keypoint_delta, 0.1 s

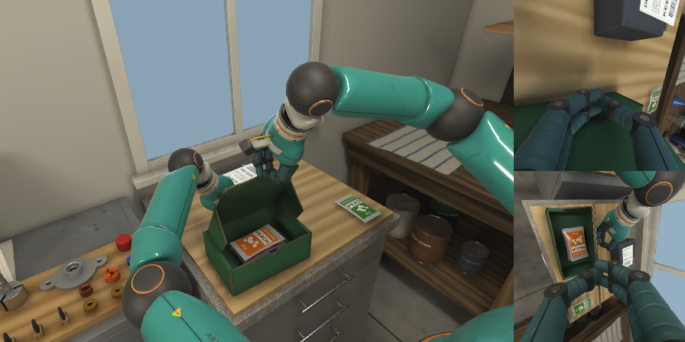R 9 337 546, -27 84 47, -43 -54 72, 0, tips 0 -4 144, 12 1 145, -12 1 145. L -61 540 670, 43 84 34, 69 -55 47, 0, tips 0 7 145, 12 -3 146, -12 -3 146. Base. Camera 1504, -2 53 85, 100 3 0

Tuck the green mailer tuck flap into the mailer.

R503504497497498501498498501t500516490i500485493m500487493 L498500501502500497502500497t500499500i500501500m500501500 B500500500
